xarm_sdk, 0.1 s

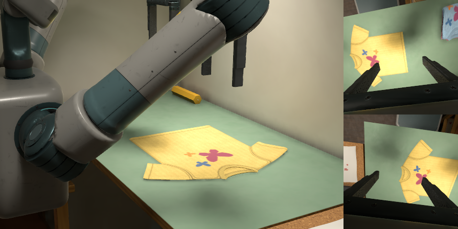R 501 -154 1060, 0 0 -100, 0 100 0, 128. L 530 222 1081, 0 0 -100, 0 100 0, 128. Base. Camera -170 -1185 1332, 44 85 -29, 89 -46 0
right.set_servo_cartesian([500.5, -153.6, 1060.3, 180.0, -0.2, 180.0])
right.set_gripper_position(850)
left.set_servo_cartesian([529.9, 221.5, 1081.4, -180.0, -0.2, -179.9])
left.set_gripper_position(850)
base.move(0.0, 0.0, 0.0)

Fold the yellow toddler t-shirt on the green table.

right.set_servo_cartesian([499.6, -153.4, 1060.9, 180.0, -0.1, 180.0])
left.set_servo_cartesian([528.9, 221.8, 1081.8, -180.0, -0.1, -179.9])
base.move(26.5, 1.9, 0.0)
